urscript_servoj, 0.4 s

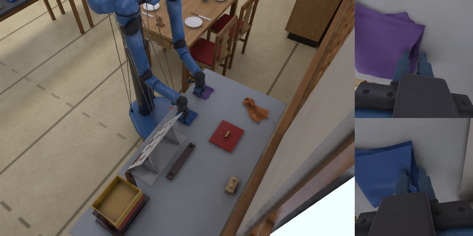R joints 5 5 84 3 -89 -5, 464 -235 24, 0 6 -100, 1 -100 -6, 21. L joints -30 10 78 -6 -91 30, 440 38 24, 0 12 -99, 1 -99 -12, 19. Torso joints 784. Base. Camera 1022 -1120 1531, -33 48 -82, 83 56 0
servoj([0.0835, 0.0878, 1.4651, 0.0582, -1.5583, -0.0910]) # right
rq_move(199) # right
servoj([-0.5158, 0.1719, 1.3532, -0.1055, -1.5858, 0.5245]) # left
rq_move(204) # left
set_torso([0.784])
set_base([0.000, 0.000, 0.0000])

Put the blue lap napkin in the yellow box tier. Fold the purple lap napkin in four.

servoj([0.0882, 0.0849, 1.5049, 0.0043, -1.5906, -0.0945]) # right
rq_move(188) # right
servoj([-0.4911, 0.1471, 1.4270, -0.0073, -1.5776, 0.4989]) # left
rq_move(188) # left
